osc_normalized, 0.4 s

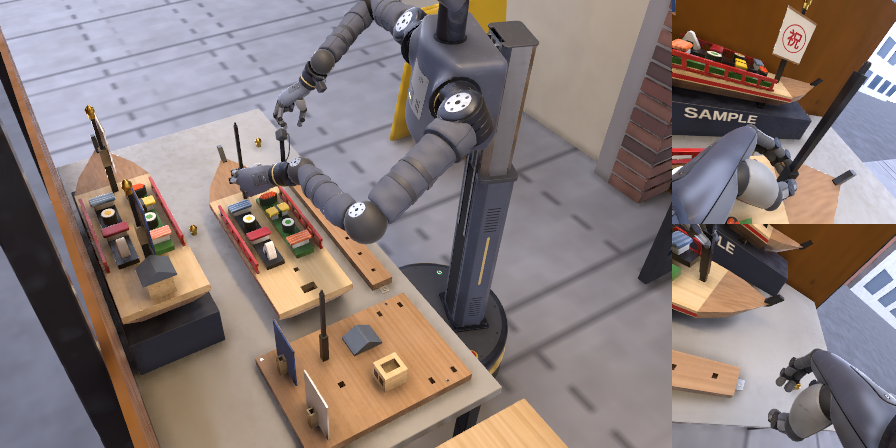R 430 -300 114, 0 0 -100, 100 0 0, 30, tips 15 24 124, 24 69 125, 6 70 125, -10 40 66, -21 39 60. L 594 -30 144, 28 -82 -51, -95 -32 0, 11, tips 15 -33 124, 23 -58 125, 6 -58 126, -10 -42 56, -22 -41 51. Base. Camera 532 1384 1205, -10 -73 -67, -99 15 -1

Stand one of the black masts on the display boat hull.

[0.000, 0.000, 0.000, 0.000, 0.000, 0.000, 0.36, 0.000, 0.000, 0.000, 0.000, 0.000, 0.000, 0.000, 0.000, 0.000, 0.000, 0.000, 0.000, 0.000, 0.000, 0.000, 0.004, -0.003, -0.103, 0.000, 0.000, 0.000, 1.00, -0.009, 0.002, 0.001, 0.000, 0.000, 0.000, 0.000, 0.000, 0.000, 0.000, 0.000, 0.000, -0.004, -0.009, -0.002, 0.000, 0.000, 0.000]
